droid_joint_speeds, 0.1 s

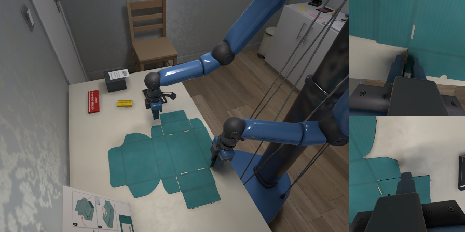R joints -1 27 54 0 -82 0, 587 -208 52, 0 0 -100, 2 -100 0, 0. L joints -22 -9 99 -3 -82 23, 389 103 42, 14 0 -99, 1 -100 1, 22. Torso joints 801. Base. Camera 686 506 825, -18 -66 -73, -97 25 1

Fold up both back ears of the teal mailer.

[0.00, 0.01, -0.01, 0.00, 0.01, 0.00, 1.00, 0.05, 0.10, -0.10, 0.01, 0.00, -0.05, 0.76, 0.000, 0.000, 0.000, 0.00]
